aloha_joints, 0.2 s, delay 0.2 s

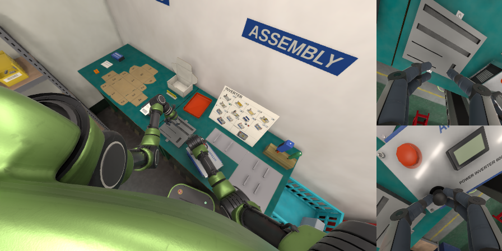R joints -48 8 74 -15 -51 -153, 407 112 88, -10 -5 -99, -89 -45 11, 18, tips 0 -19 145, 12 16 146, -12 17 146. L joints 20 12 78 39 -101 77, 517 307 149, 0 -1 -100, 5 -100 1, 30, tips 0 24 146, 12 -23 146, -12 -23 146. Torso joints 810. Base. Camera 95 25 1015, 45 17 -87, 36 -93 0
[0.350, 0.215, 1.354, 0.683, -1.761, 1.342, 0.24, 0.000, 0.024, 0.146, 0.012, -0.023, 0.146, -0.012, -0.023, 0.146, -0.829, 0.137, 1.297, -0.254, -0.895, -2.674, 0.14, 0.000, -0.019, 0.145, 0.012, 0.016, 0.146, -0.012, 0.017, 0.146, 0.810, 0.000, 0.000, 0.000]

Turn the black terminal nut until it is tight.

[0.351, 0.213, 1.359, 0.683, -1.762, 1.343, 0.24, 0.000, 0.025, 0.145, 0.012, -0.023, 0.147, -0.012, -0.023, 0.147, -0.890, 0.228, 1.177, -0.591, -1.328, -1.645, 0.01, 0.000, 0.004, 0.134, 0.012, -0.001, 0.139, -0.012, 0.000, 0.140, 0.810, 0.000, 0.000, 0.000]
